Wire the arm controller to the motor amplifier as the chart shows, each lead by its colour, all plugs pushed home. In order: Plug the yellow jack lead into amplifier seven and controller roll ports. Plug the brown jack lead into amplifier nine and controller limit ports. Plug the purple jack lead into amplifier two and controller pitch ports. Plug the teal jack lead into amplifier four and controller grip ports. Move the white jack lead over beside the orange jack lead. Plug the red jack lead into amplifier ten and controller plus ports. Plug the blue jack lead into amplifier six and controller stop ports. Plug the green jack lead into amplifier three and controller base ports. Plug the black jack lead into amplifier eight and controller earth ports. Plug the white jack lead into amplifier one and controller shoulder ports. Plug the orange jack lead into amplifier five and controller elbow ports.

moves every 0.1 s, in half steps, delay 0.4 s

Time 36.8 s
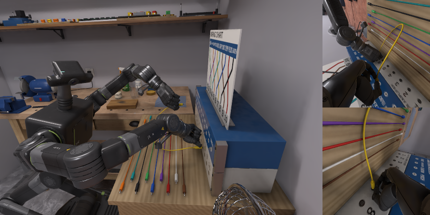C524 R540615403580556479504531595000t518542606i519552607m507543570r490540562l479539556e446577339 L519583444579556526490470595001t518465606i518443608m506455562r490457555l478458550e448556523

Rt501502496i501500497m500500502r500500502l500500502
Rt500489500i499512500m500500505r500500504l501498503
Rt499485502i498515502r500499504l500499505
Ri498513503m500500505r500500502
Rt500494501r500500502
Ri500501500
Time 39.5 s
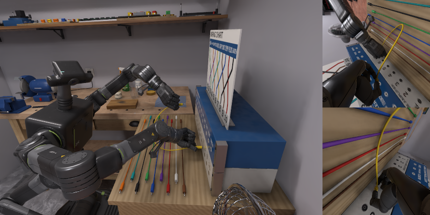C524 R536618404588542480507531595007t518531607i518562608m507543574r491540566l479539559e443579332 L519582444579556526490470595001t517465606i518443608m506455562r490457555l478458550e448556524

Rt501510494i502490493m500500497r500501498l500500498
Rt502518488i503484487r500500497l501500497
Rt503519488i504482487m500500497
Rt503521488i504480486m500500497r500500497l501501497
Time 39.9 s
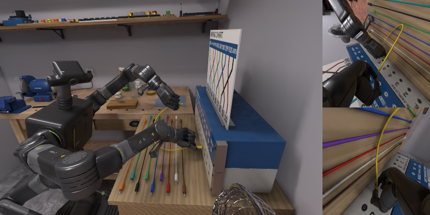C524 R536618404588542480507531595002t518534607i519557609m507543574r491540566l479539559e443579333 L519582444579556526490470595001t517465606i518443608m506455562r490457555l478458550e448556524

Rm500500497r500500497
Rm500500497l500500498
Rm500500497r499500497l500500498
hold
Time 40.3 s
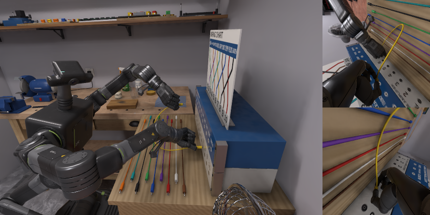C524 R536618404588542480507531595001t518535606i519557608m507543571r491540563l479539557e443579333 L519582444579556526490470595001t517465606i518443608m506455562r490457555l478458550e448556524

Rm500500497r500501497l500501498
hold
R502496499m500500497l500501498
R507496496m500501498r499501499
R512496495
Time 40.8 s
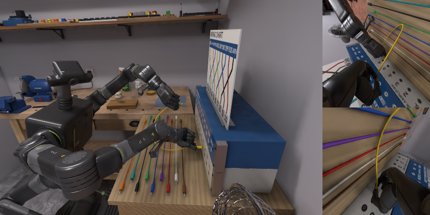C524 R536618404588542480507531595000t517535606i518557609m507544566r490540558l479540553e443579333 L519582444579556526490470595001t517465606i518443608m506455562r490457555l478458550e448556524

hold
Rr500502499l500501500
hold
hold
R510498494
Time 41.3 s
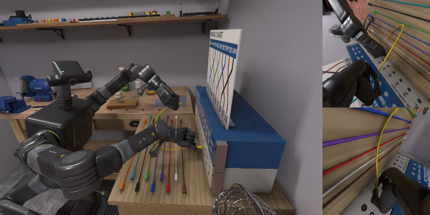C524 R536617404588542480507531595001t518535606i518557608m507544563r490541557l478541551e443579333 L518582444579556526490470595001t517465606i518443608m506455562r490457555l478458550e448556523

R513496494
hold
hold
hold
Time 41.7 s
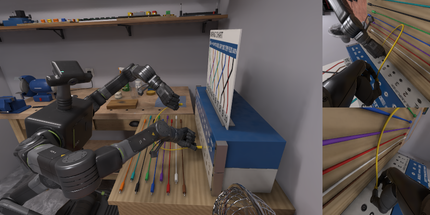C524 R536618404588542480507531595001t519534606i518557608m507545563r490543556l478542551e443579333 L518582444579556526490470595001t517465606i518443608m506455562r490457555l478458550e448556523

R513498491
R515498490
R513498491
hold
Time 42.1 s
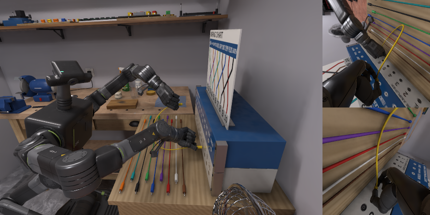C524 R537617404588542480507531595001t519534606i519557608m507545563r490543556l478542551e444579333 L518582444579556526490470595001t517465606i518443608m506455562r490457555l478458550e448556523

hold
R509498492
hold
hold
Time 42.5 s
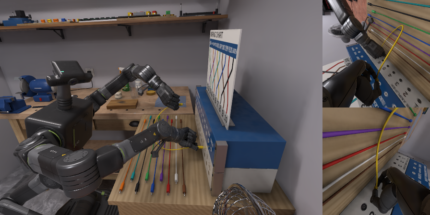C524 R538617404588542480506531595001t519534606i519557608m507545563r490543556l478542551e444579333 L519582444579556526490470595001t517465606i518443608m506455562r490457555l478458550e448556523

R512498492
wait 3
R505496493
R500496494
R496494498
R493494501
hold
R494494500t500519488i504481487m500501499
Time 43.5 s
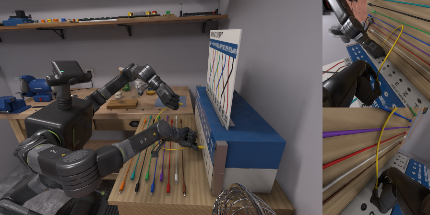C524 R538617404588542480507531595001t519534606i519557608m507545563r490543556l478542551e444579334 L518582444579556526490470595001t517465606i518443608m506455562r490457555l478458550e448556523

R494494500i504480485e498492501
Rt501520487i505479485
Ri504479484
Rt501516491i503483489
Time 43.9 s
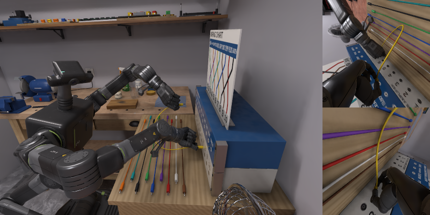C524 R537617404588542480507531595001t519535607i518557608m507545563r490543556l478542551e444579333 L519583444579556526490470595001t517465606i518443608m506455562r490457555l478458550e448556523

Rt500506497i501494497
R493494501t500499500i500501500
Rt500498500
Rt500497500i500502499
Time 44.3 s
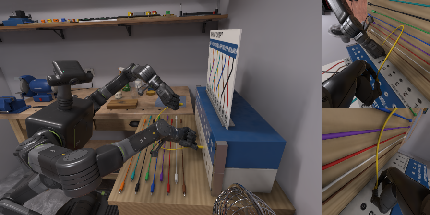C524 R537617404588542480507531595001t518535607i519557609m507545562r490543556l478542551e443578333 L519582444579556526490470595001t517465606i518443608m506455562r490457555l478458550e448556524

R496496501t500497500i500502499
Rt500494500i499507499m500499502r500499501l500499501
R493494501i499508500m500498506r500499502l500500503
R489490502i499505500m500498507r500498506l500499504
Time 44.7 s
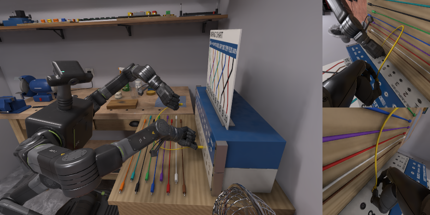C524 R536616404588542480507531595003t518534607i519558609m507545562r490543556l478542551e443578333 L519582444579556526490470595001t517465606i518443608m506455562r490457555l478458550e448556524

R477478501m500499507r500499504l501498506 L497498500
R463464500500502500500m499500506r500497504 L497498497500502500500
R451446495500508506500r500498503l500500502 L501498492500504500500
R441432490498512510500t499500500m500500503r500499503l500500502 L502500485500508500500
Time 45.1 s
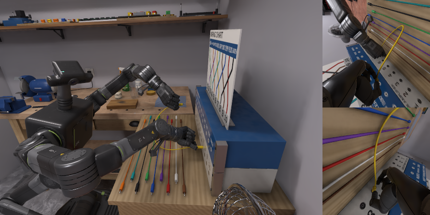C524 R536616404588542479507531595012t518528607i518565608m507544566r490542558l478542553e443578333 L519582444579556526490470595001t517465606i518443608m506455562r490457555l478458550e448556524

R436420487496516514500 L504502478500510500500
R432416482496520517500l501499502e469438498 L507504475500512500500
R432418477496522517500r500501501e467436502 L509504474498514501500
R433422471498524515500r500501501 L507502475498514501500
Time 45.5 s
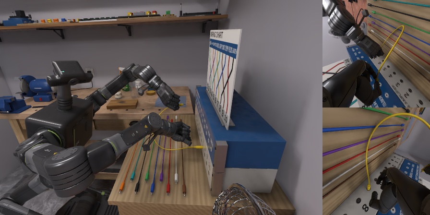C524 R528608403587544477509531594012t518528607i518566608m506543573r490539563l478540558e440574330 L519582443579556525492470595001t517465606i518443608m506455562r490457555l478458550e448556523

R436436457499530511500r500501501 L504502478500512500500
R441450445502534506500 L504502480500510500500
R445462431504538502500 L504502480500508500500
R446466425506538500500 L506500482500508500500
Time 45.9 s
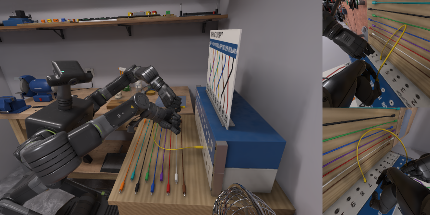C524 R515593399578551465518535592012t517528607i518566608m507543574r490540565l479539560e434563329 L521584437581557517501470595001t517465606i518443608m506455562r490457555l478458550e451558521

R447468424504540499500e452484473 L504500483501508502500
R450470427504538499500 L507502486500508500500
R457474442503532497500 L514508485500506500500
R469480458502524499500 L525514489500506500500
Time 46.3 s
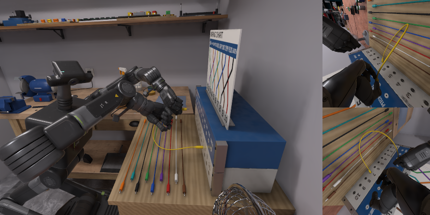C524 R503584387567555449538534586012t517528607i518566608m507543574r490540566l479539560e426556325 L522584433581557512507470595001t517465606i518443608m506455562r490457555l478458550e453560518

R483488478500514500500 L536520493
R492494491 L540522497e513514481
R497496500500502500500 L533518498
L521510500
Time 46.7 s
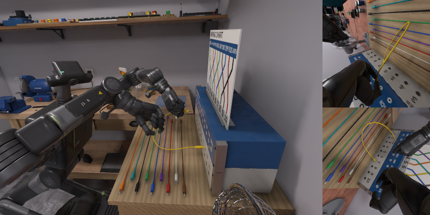C524 R494578373554556437557531576012t517528607i518566608m507543574r490540566l479539560e417554320 L525586430582557508512469594001t517465606i518443608m506455562r490457555l478458550e455561516

L508502501
hold
hold
hold
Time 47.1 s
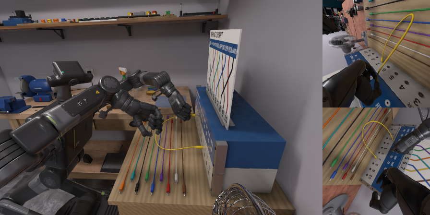C524 R493578370551556435560531573012t517528607i518566608m507543574r490540566l479539560e415554319 L532590429581557508513469594001t517465606i518443608m506455562r490457555l478458550e457564512

hold
hold
R498498504
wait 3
L503498503
L508498503
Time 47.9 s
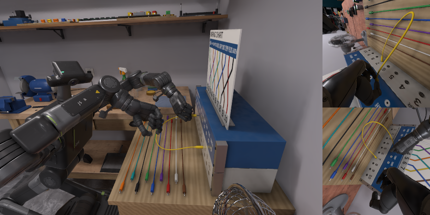C524 R493578370551556435560531573012t517528607i518566608m507543574r490540566l479539560e415554319 L533590429582557507513469594001t517465606i518443608m506455562r490457555l478458550e458565511

L511500501i501506497
L511498501t501493496
L508498501
L507496502
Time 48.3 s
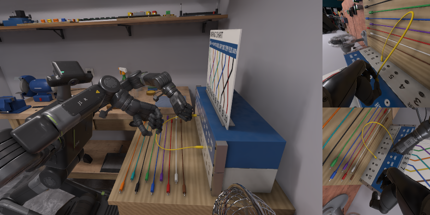C524 R493578370551556435560531573012t517528607i518566608m507543574r490540566l479539560e416554319 L534591429582557508513469594001t517465606i518443608m506455562r490457555l478458550e458565511

hold
hold
hold
L503498503
